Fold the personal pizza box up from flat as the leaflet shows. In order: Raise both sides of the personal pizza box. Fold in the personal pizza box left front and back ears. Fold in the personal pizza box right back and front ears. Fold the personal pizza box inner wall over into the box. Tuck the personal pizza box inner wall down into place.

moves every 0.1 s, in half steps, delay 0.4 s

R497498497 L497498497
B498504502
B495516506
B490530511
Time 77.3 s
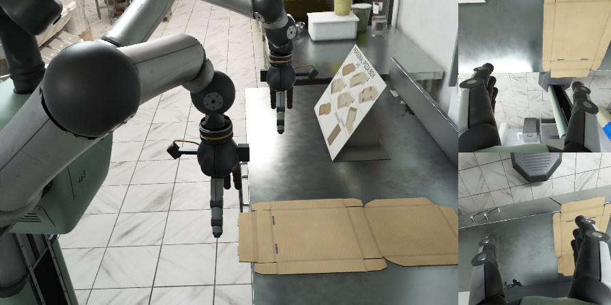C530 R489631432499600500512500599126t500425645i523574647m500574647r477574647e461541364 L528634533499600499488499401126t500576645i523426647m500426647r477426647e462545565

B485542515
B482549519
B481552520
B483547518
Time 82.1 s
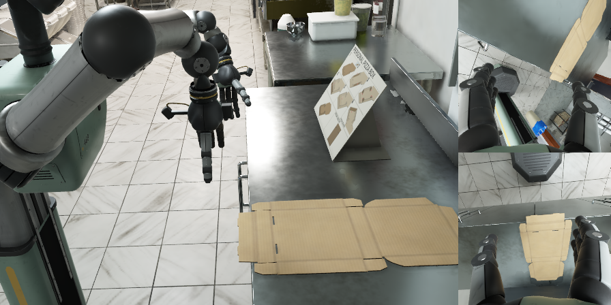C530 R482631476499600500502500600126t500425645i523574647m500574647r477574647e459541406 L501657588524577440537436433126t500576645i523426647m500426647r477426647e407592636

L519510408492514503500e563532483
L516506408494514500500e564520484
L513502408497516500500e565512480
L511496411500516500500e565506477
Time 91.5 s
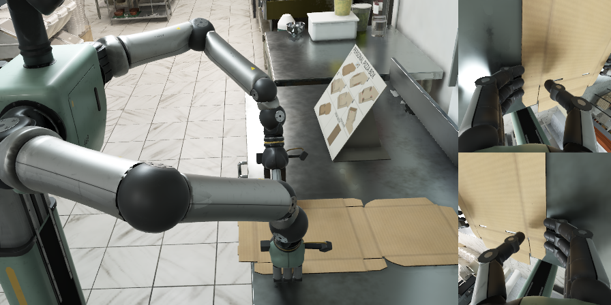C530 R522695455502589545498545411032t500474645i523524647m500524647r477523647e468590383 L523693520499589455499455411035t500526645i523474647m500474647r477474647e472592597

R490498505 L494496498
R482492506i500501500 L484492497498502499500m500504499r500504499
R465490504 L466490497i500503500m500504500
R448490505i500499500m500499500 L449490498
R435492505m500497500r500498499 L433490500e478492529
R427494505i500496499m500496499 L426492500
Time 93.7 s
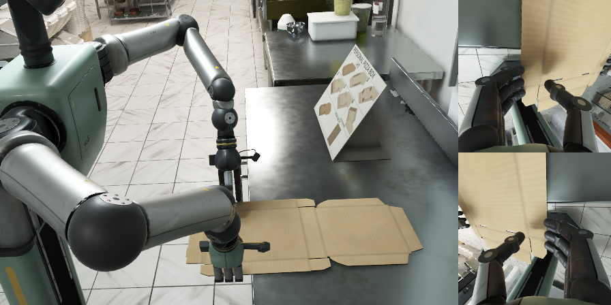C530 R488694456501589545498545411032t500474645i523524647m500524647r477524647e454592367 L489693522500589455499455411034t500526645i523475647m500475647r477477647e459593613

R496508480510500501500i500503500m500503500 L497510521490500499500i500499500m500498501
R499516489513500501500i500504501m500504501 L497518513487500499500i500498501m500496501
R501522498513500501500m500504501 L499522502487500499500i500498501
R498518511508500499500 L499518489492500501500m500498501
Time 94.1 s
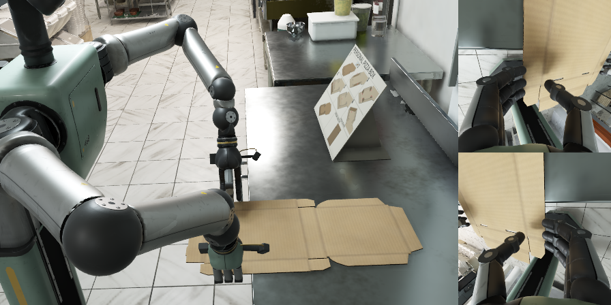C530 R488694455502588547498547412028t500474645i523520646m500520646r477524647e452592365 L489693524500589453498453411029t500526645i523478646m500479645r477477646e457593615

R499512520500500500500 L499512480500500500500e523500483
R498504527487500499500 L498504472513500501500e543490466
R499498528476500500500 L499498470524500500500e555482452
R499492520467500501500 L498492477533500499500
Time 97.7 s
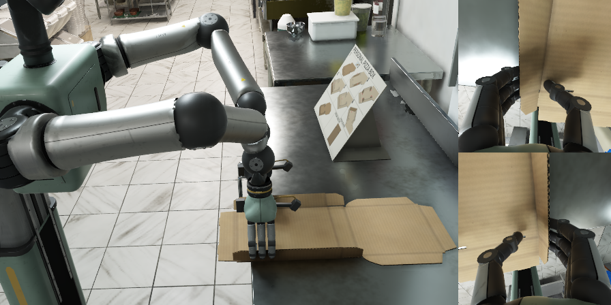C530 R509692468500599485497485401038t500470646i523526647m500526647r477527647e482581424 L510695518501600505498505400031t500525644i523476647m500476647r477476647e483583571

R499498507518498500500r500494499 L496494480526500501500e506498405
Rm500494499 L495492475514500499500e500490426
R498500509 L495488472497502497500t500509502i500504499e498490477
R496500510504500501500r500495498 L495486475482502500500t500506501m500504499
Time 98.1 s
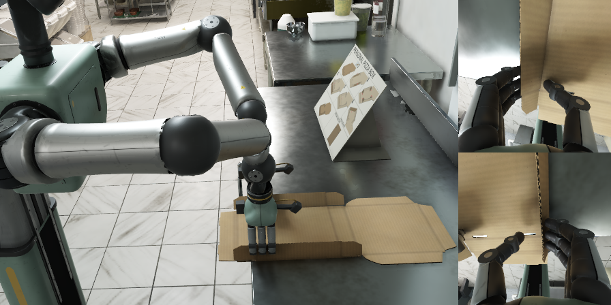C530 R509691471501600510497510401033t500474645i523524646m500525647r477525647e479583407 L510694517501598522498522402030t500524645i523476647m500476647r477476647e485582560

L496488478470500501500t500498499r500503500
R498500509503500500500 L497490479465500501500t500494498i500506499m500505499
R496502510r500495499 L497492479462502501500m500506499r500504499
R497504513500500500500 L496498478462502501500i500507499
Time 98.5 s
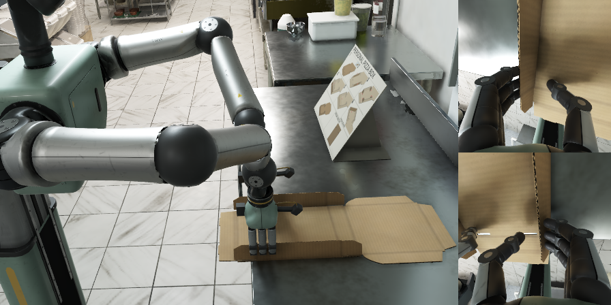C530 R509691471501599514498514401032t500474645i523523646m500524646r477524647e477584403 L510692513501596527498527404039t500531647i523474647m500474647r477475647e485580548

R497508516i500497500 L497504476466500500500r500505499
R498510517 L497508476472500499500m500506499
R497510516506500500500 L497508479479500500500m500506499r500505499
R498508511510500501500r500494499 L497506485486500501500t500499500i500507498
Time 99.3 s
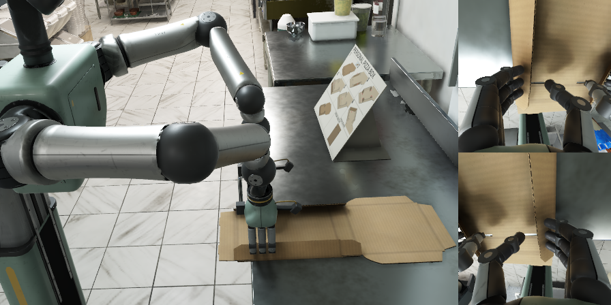C530 R509692473501599514497514401033t500474645i523525647m500526647r477526647e478585404 L510691506501599486498486401035t500526645i523474647m500474647r477473647e482583575

R497498461490500499500r500496499 L495488543494500500500
R502508464482500500500i500502500m500499500r500498499 L494486540494500500500i500502500m500502500r500501500
R509518481477500502500i500503500m500503501r500500499 L493472536i500499500m500499500r500496501
R514520496477500502500m500504501r500504501 L485464532501500498500i500495501m500495501r500495501
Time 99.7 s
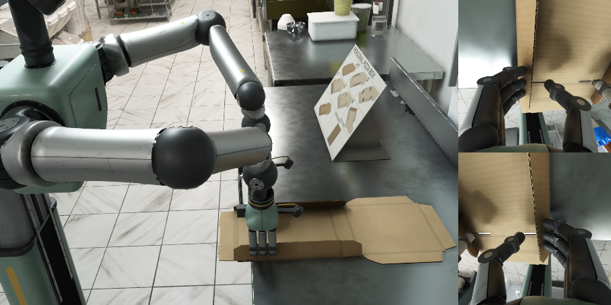C530 R509691469500599516497516401028t500474645i523521646m500521646r477521646e477584401 L510690510500599484498484401029t500526645i523480646m500480646r477479646e480583579

R513516501479500500500m500504501r500505501 L473472540508500499500
R509514502483500498500 L462484549510500501500i500496501m500496501
R504514501 L457502553510500501500
R500512500 L461512545510500501500e487496518
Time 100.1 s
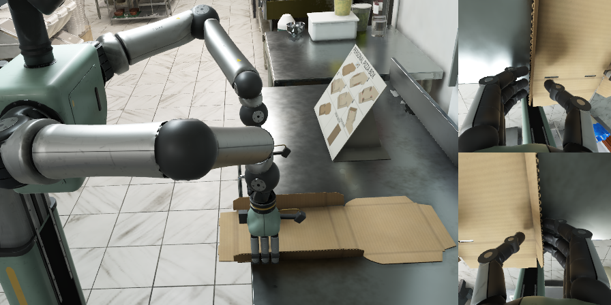C530 R511694463500600503497503400028t500474645i523523646m500520646r477519645e478583404 L509685518500598481498481402027t500526645i523481645m500481646r477479646e476581588

R500512494m500501500 L479508521
R500512494 L496502502
Rt500497501
Rt500496502
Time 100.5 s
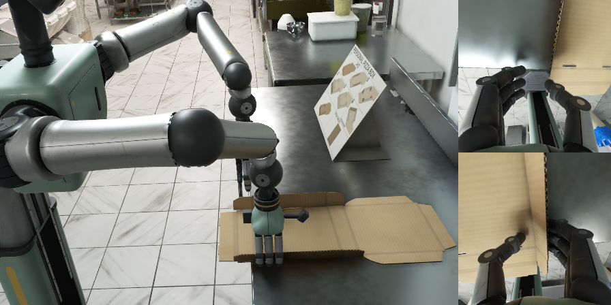C530 R513696464500600494497494400029t500476644i523523646m500523646r477523646e481584414 L501684529500599488498488401031t500526645i523477646m500477647r477477646e471578596

hold
Rt500495503
L501498498
hold
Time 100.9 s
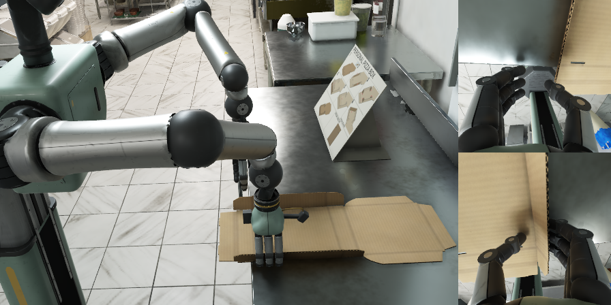C530 R513696464500600495498495400029t500477643i523523646m500524646r477523646e481584414 L500684530500599490498490401031t500526645i523476646m500477647r477477646e471577596

Rt500494503
R500512494
Rt500493503
L498502499
L490518499503498500500
Rt500493502 L480538501
Rt500492502 L483534477503498500500
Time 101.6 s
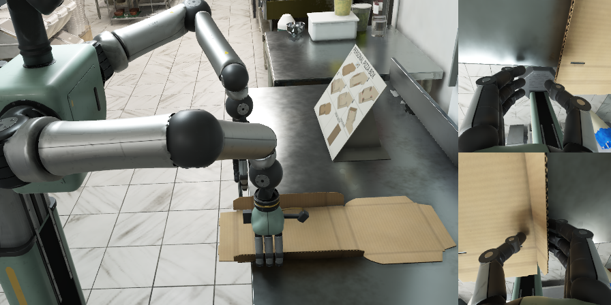C530 R513696464500600495498495400030t500476645i523523646m500524646r477523646e480584413 L500684530500599490497490401031t500526645i523476646m500477647r477477646e471577596

L492516445
L508502430
L522498435
Rt500491502 L538496456
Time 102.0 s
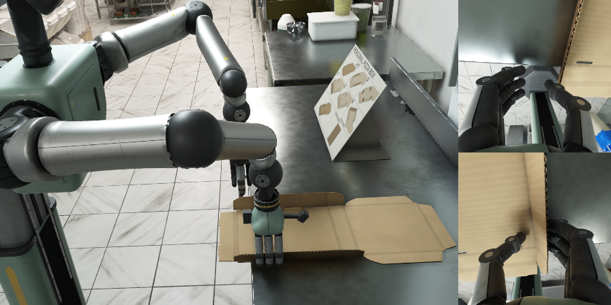C530 R513696464500600495498495400030t500476645i523523646m500524646r477523646e480584413 L497690530500600491499491400031t500526645i523476646m500477647r477477646e471579596

L551496478t500502500
L554500505e507498482
Rt500492503 L553502522e502498494
L548500523e502502494
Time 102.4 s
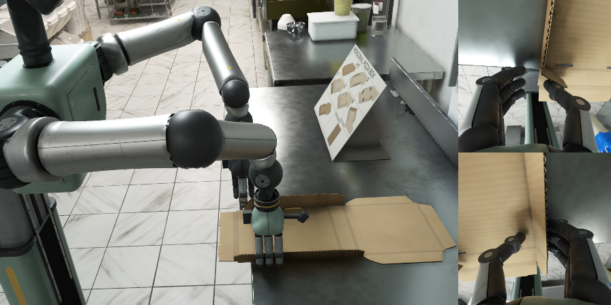C530 R513696464500600495498495400031t500475645i523523646m500524646r477523646e480584413 L500690517500600492499492400030t500524645i523476646m500477647r477477646e478581585

L549494516e504500490
L562480511500500497500
L577466509501500493500
Rt500491502 L585464512501500490500
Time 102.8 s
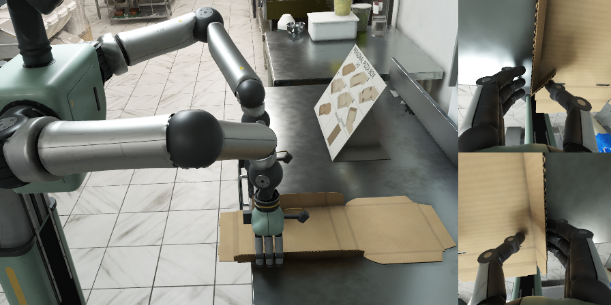C530 R513696464500600495498495400031t500475645i523523646m500524646r477523646e480584413 L511690518500600492499492400032t500526645i523476646m500477647r477477646e480581581

L592472519499498489500t500499500
L594482526499498489500
L596488530501498487500
L596498533502498486500
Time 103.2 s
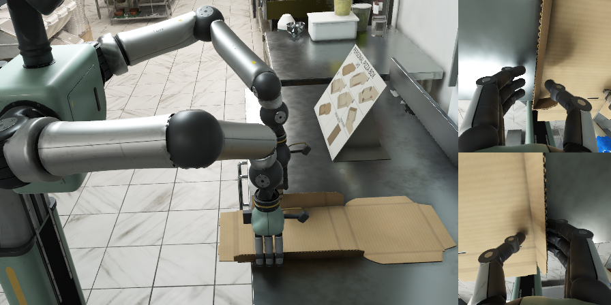C530 R513696464500600495498495400031t500475645i523523646m500524646r477523646e480584413 L529685521504600491498492400032t500527645i523476646m500477647r477477646e481579576

L593508533502500486500
L578518526501500487500
L561526516499498489500e512546468
L540532506e511548472
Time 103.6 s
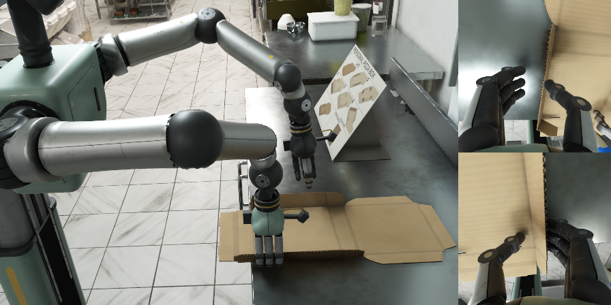C530 R513696464500600495498495400031t500475645i523523646m500524646r477523646e480584413 L548682526512599491499491400032t500526645i523476646m500477647r477477646e482580572

L520532499501500496500
Rt500491503 L508522472
L503510442
L491502431
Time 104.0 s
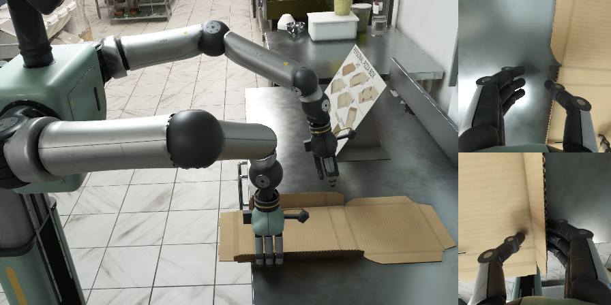C530 R513696464500600495498495400032t500474645i523523646m500524646r477523646e480584413 L564687530520598491499491400032t500526645i523476646m500477647r477477646e485587565

L477500435
L463498457
L450496478t500502500
Rt500492502 L449498501
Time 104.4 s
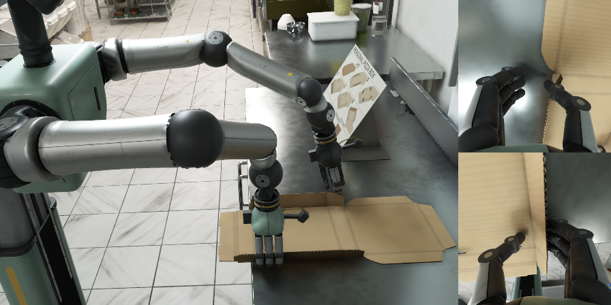C530 R513696464500600495498495400031t500475645i523523646m500524646r477523646e480584413 L566691523521597491499491400030t500524645i523476646m500477647r477477646e486592558

L453500515t500502501
L462502525
L472506526
Rt500492502 L471506518506500505500
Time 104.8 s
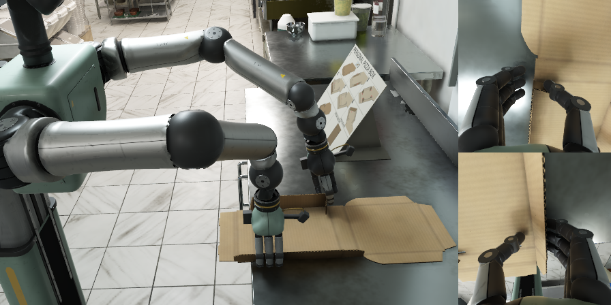C530 R513696464500600495498495400032t500474645i523523646m500524646r477523646e480584413 L557690515521597492499492400031t500525645i523476646m500477647r477477646e486590559

L465504504514500512500
L461502487520500517500t500499499
L462502477524500521500t500498499
Rt500492502 L475504468525500519500
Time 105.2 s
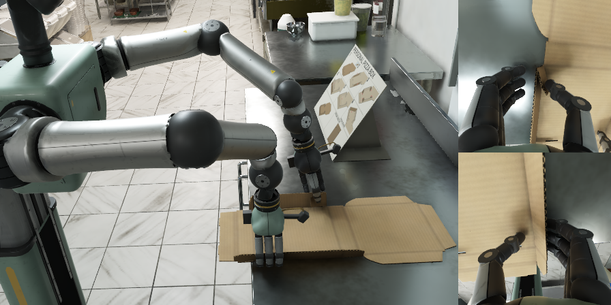C530 R513696464500600495498495400031t500475645i523523646m500524646r477523646e480584413 L550691520521597492499492400033t500527646i523476646m500477647r477477646e484588569

L492506461522498517500
L499506459519498511500
L499508465518500507500
L500516476513500503500
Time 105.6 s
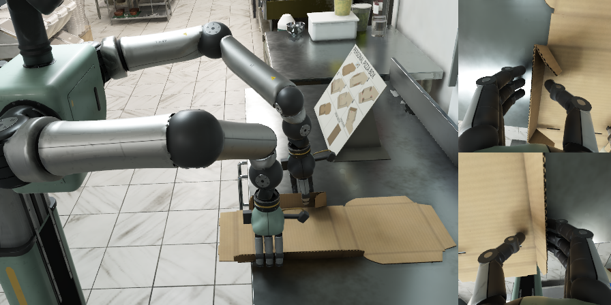C530 R513696464500600495498495400031t500475645i523523646m500524646r477523646e480584413 L542692518508599507499507400032t500526645i523476646m500477647r477477646e486587559

L499526489
Rt500493502 L500522497m500502499
L499520502t500502501i500503500r500503500
Li500502500m500502499r500502500
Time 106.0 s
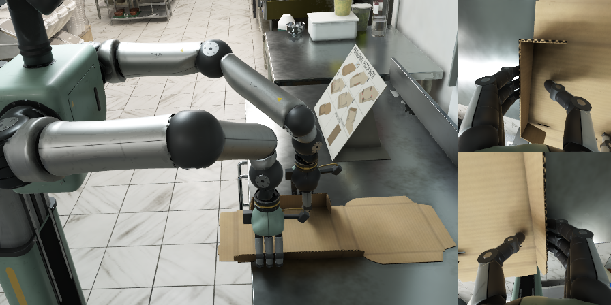C530 R513696464500600495498495400031t500475644i523523646m500524646r477523646e480584413 L541693510501598522499522402033t500526645i523475647m500475647r477475647e485592536

Lt500500501i500503499m500504499r500503499
Rt500494502 Lt500497500i500505499m500506499r500505499
R503500497501498498500 Lt500495500i500506499m500507499
R508482494508496497500 Lt500495499i500507498r500506498
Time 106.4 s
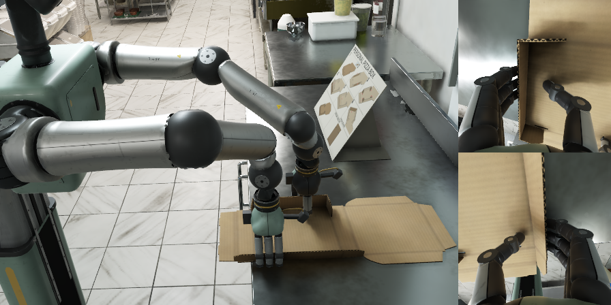C530 R513696464501600495497495400032t500474644i523523646m500524646r477523646e480584413 L541695509501597522499522403032t500523643i523473647m500473647r477473647e484595531

R525458490515498492500t500496502 Lr500506499
R544442483523500488500t500503499 Lt500501501i500505499m500505499r500504499
R565448474525500487500 Lt500504502i500503499m500504499
R584464467525500487500t500505498 Lt500505503i500502500m500503500r500502500
R598482463522502487500t500503499 Lt500506503m500502500r500501500
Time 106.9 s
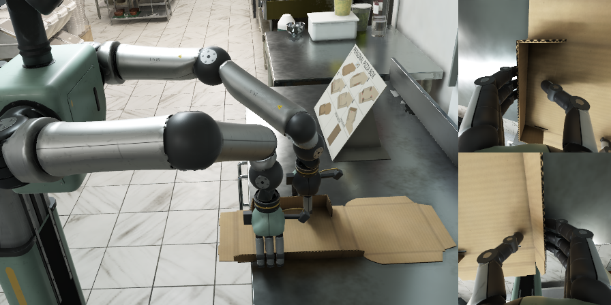C530 R514695463502600498499498400036t500470646i523523646m500524646r477523646e480583410 L541695509500597522499522403027t500519642i523474647m500474647r477473647e485595531

R603496460518502489500 Lt500507503i500501500
R605502461514502491500
R602504464508502491500 Lt500508503m500502499r500501500
R593514475504502493500
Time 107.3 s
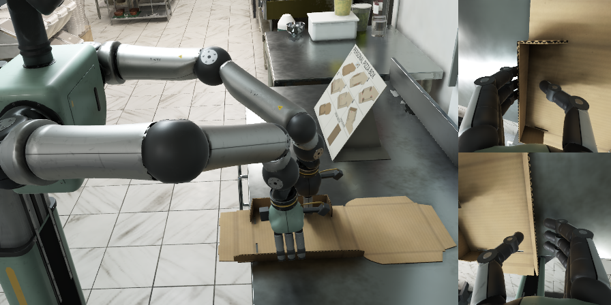C530 R528684458511598515500516401034t500472645i523523646m500524646r477523646e474580397 L542695510501597523500523403025t500517641i523474646m500474647r477474646e485595531

R584526483502502494500
R558534492501502496500 Lm500502500
R530534502 Lt500509503i500501500
R512526529
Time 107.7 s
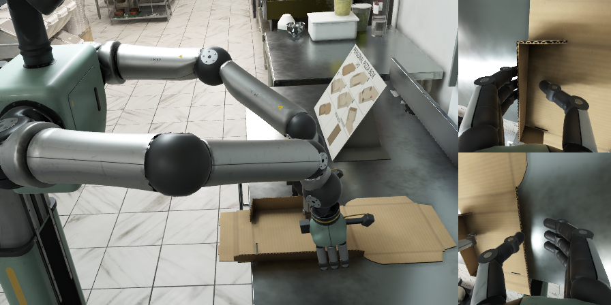C530 R554685449519595525500526403032t500474645i523523646m500524646r477523646e477587401 L542695509501597523499523403025t500517642i523474647m500474647r477473647e485595531

R503510558
R491500569
R478498563
R462500544
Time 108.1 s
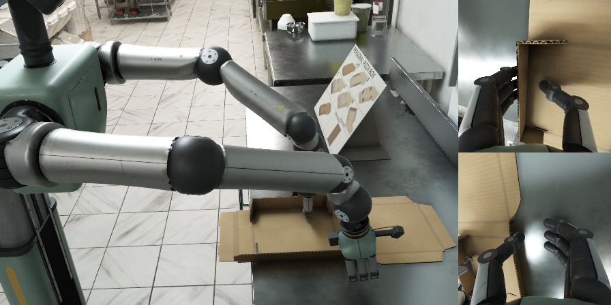C530 R564691447520594526499527404032t500474645i523523646m500524646r477523646e480593409 L542695509501597523499523403026t500517642i523474647m500473647r477473647e485595531

R451496523
R446496501
R451498484 Lt500508503
R463502476t500499500
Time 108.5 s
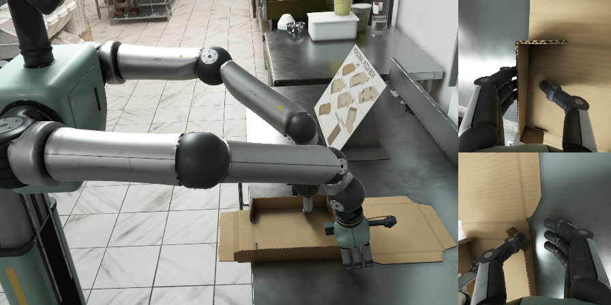C530 R563692460521594526499527404031t500475644i523524646m500524646r477523646e481594415 L542695510501597523499523403026t500517641i523473647m500473647r477473647e485595531

R473508474t500499500
R483506483
R492502493t500500501
R498500499
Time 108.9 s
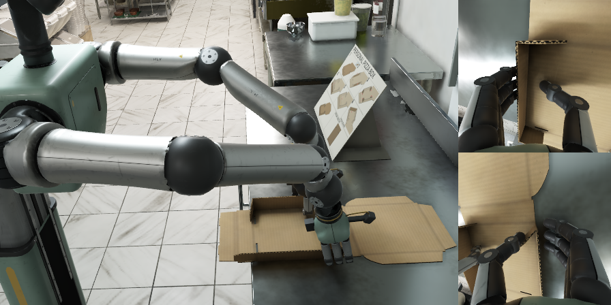C530 R552692460521594526499527404032t500474645i523524646m500524646r477523646e478591403 L542695510501597523499523403026t500517641i523473647m500473647r477473647e485595531

hold
hold
hold
hold
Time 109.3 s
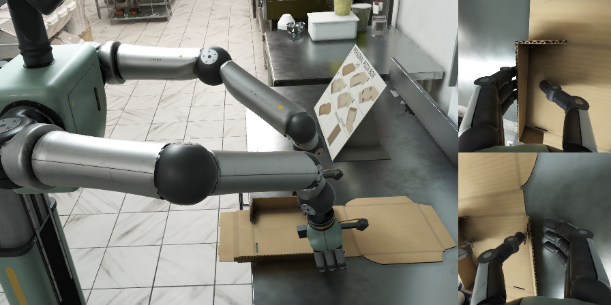C530 R549693457521594526499527404033t500473645i523524646m500524646r477523646e477591400 L542695510501597523499523403026t500517641i523473647m500473647r477473647e485595531

R500502500t500501499
Rt500502499
hold
hold
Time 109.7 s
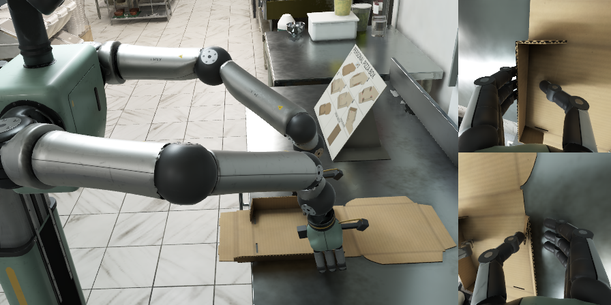C530 R549693457521594526499527404033t500473646i523524646m500524646r477523646e477591400 L542695510501597523499523403026t500517641i523473647m500473647r477473647e485595531

hold
R480494496497500500500t500498499i500503500m500503500r500504500e497486492
R458486487496500499500t500493499i500507500m500506500r500507500
R438470486493500499500t500489499i500510500m500509500r500510500
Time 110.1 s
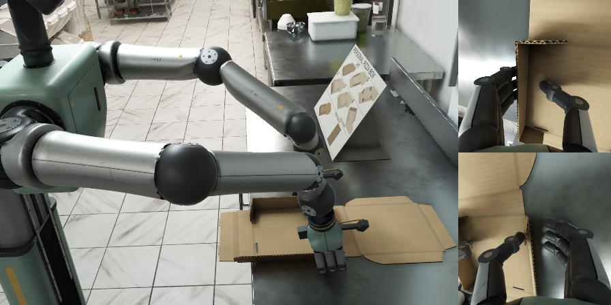C530 R549693457521594526499527404032t500474645i523524646m500524646r477523646e477591400 L542695510501597523499523403026t500517641i523473647m500473647r477473647e485595531

R421462487492500501500t500486500i500511500m500511500r500511500
R409464482489500501500t500488500i500511500m500512500r500511500
R403476474489500501500t500489500i500512500m500512500r500512500
R400484466489500501500t500489500i500512500m500512500r500512500
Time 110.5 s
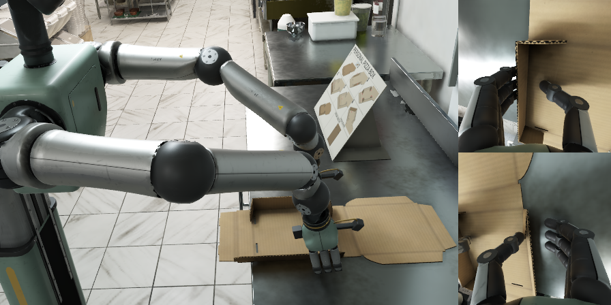C530 R545692456521595524499525403036t500472645i523526646m500526647r477526646e476588397 L542695510501597523499523403026t500517641i523473647m500473647r477473647e485595531

R398492459489500501500t500488500i500512500m500512500r500512500
R395504459487500499500t500490500i500510500m500510500r500510500e470484464
R400516463486500498500
R419530475487500497500
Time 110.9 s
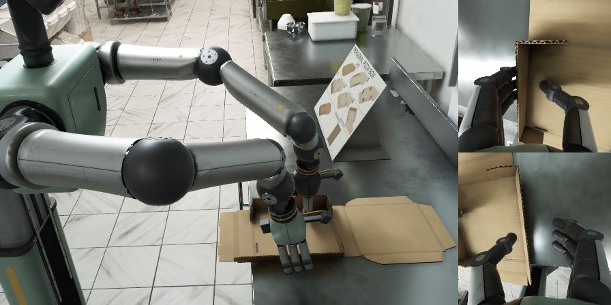C530 R526685451522596517499518402063t500459644i523539647m500540647r477539646e469581386 L542695510501597523499523403026t500517641i523473647m500473647r477473647e485595531

R440540493490500496500
R468530528
R490512560
R511500570
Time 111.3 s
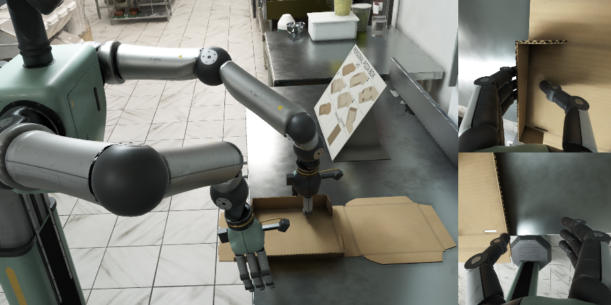C530 R503685442523597508499509400087t500447645i523552647m500552647r477552646e462578377 L542695509501597523499523403026t500517641i523473647m500473647r477473647e484595531

R524498563t500498501
R544496541498496496500
R555494516497492492500e513494527
R558496494497488492500t500498500e502492507
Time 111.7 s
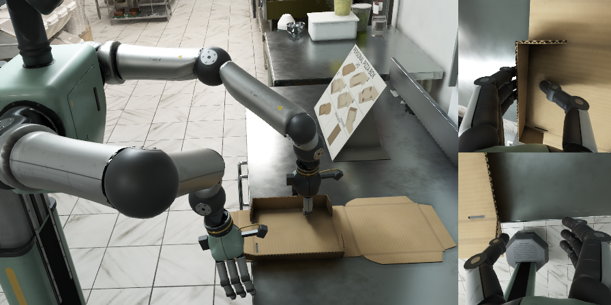C530 R495691447525597504499504400088t500447644i523553647m500553647r477553646e467581383 L542695509501597523499523403026t500517641i523473647m500473647r477473647e484595531

R552500479497486492500
R533500481498492493500
R511500494
R500500500498500499500
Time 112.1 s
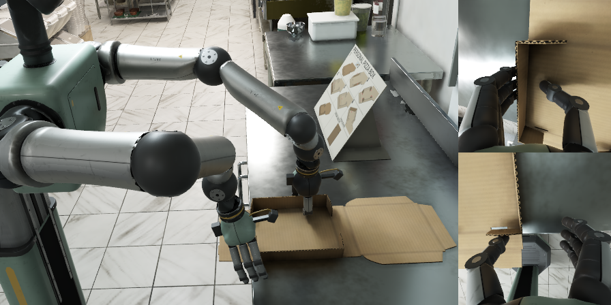C530 R506691456528596503504502400090t500445645i523553647m500553647r477553646e472580392 L542695509501597523499523403026t500517641i523473647m500473647r477473647e484595531

Rt500501500
R495498503498498499500
R477494512497490495500
R456488520495484488500 L496514502
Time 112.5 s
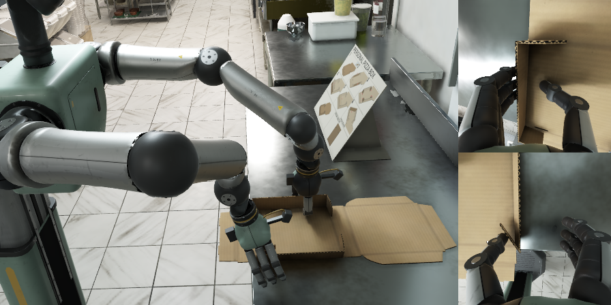C530 R512691453531595504509501400091t500444645i523553647m500553647r477553646e471581391 L542695509501597523499523403026t500517641i523473647m500473647r477473647e485595531

R443490520492480485500t500501500
R440496514491480486500 L496516502t500507503i500502499
R433498519491480486500
R423500528492480485500
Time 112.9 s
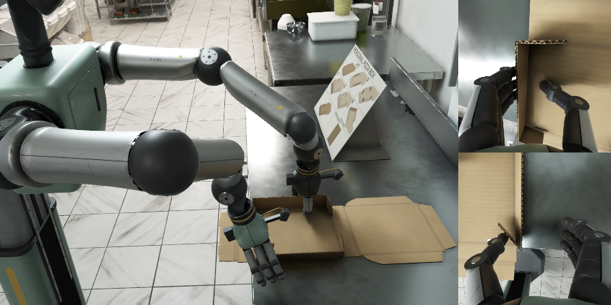C530 R510690454532595503512499401091t500444645i523553647m500553647r477553646e472580391 L542695509501597523499523403026t500517641i523473647m500473647r477473647e485595531

R421506530495482485500 Lt500507503m500503499r500503499
R424518524496482486500e530520579 Lt500506503i500503500
R439532513489482485500 Lm500504499
R459544504481486486500 Lt500505503i500504500
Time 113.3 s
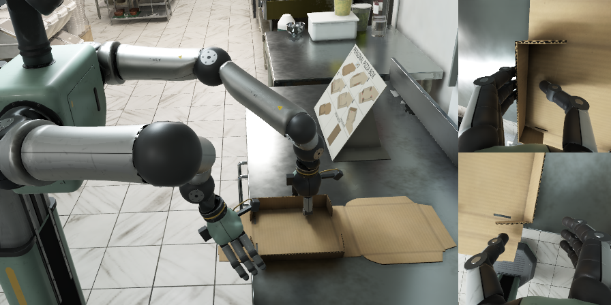C530 R496689458542591503527491404090t500445645i523553647m500553647r477553646e474579396 L542696509501597523499523403026t500517641i523473647m500473647r477473647e484595531

R485544505479492490500e519538628
R509534505481498494500e506522585
R527522502487500497500e500508527 Lt500506503i500503499
R536506502497500500500e499496465
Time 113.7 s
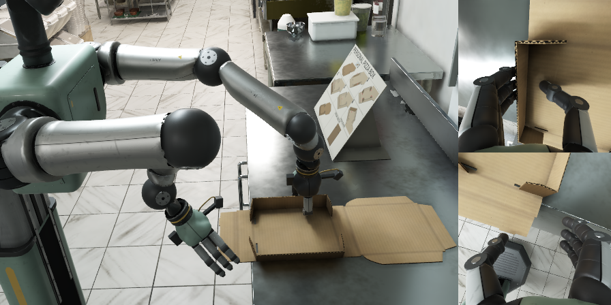C530 R481692462552586505539482409090t500445645i523553647m500553647r477553646e480583414 L542696509501597523499523403026t500517641i523473647m500473647r477473647e484595531

R534488500513502503500e494490400
R527474502527504505500e482496347
R519468503532504506500e462510327
R519466503533504510500e445516325
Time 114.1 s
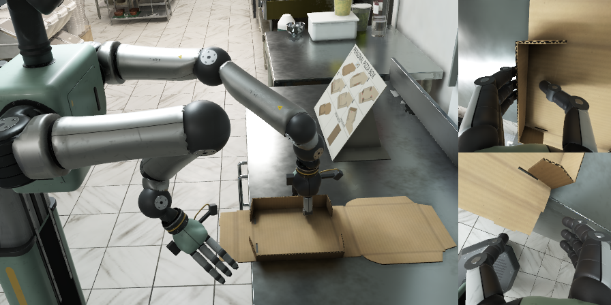C530 R482700463556583497541469414090t500445645i523553647m500553647r477553646e483589432 L542696509501598522499522402026t500517641i523474647m500473647r477473646e484595531

R520470504534506513500t500501500e432520343
R522472506534508513500e430522370
R524474505535508515500t500501500e430514394
R523480504534506516500
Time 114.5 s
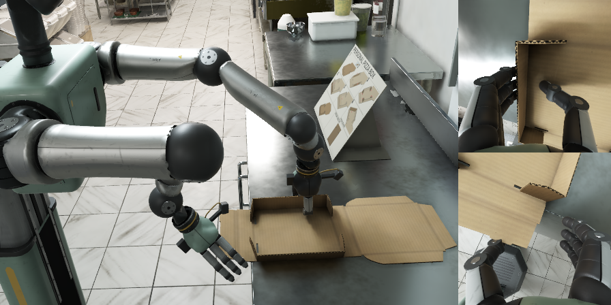C530 R487696463553585508540483410091t500445645i523553647m500553647r477553646e479589405 L542696509501597522499522403026t500517641i523473647m500473647r477473646e484595531

R526482501534506516500
R527484502532504518500
R530486505531502519500
R533488508527502521500
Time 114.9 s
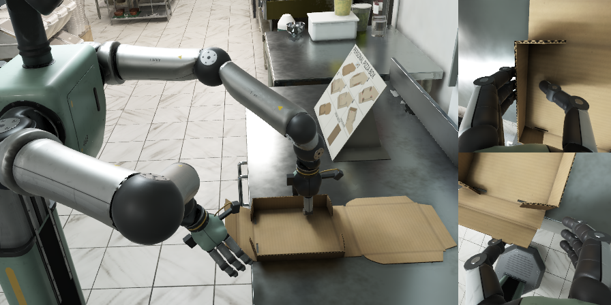C530 R490691464544586526537510407090t500445645i523553647m500553647r477553646e464592377 L542696509501597522500522403026t500517641i523473647m500473647r477473647e484595531

R535488517521502521500
R537488527516500522500
R535492530508500515500 L493514499
R535492527503500508500 L494514495
